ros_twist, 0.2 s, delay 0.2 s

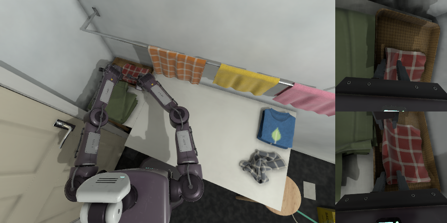R 727 98 34, 46 40 -79, 87 -36 33, 27. L 786 239 34, 38 8 -92, 87 -36 33, 27. Base. Camera 168 -196 988, 32 8 -94, -1 -100 -9

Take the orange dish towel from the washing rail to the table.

right_twist: {linear: {x: -0.021, y: -0.008, z: 0.106}, angular: {x: 0.00, y: 0.00, z: 0.00}}
right_gripper: {position: 0.032}
left_twist: {linear: {x: -0.010, y: 0.004, z: 0.109}, angular: {x: 0.00, y: 0.00, z: 0.00}}
left_gripper: {position: 0.032}
cmd_vel: {linear: {x: 0.000, y: 0.000}, angular: {z: 0.00}}
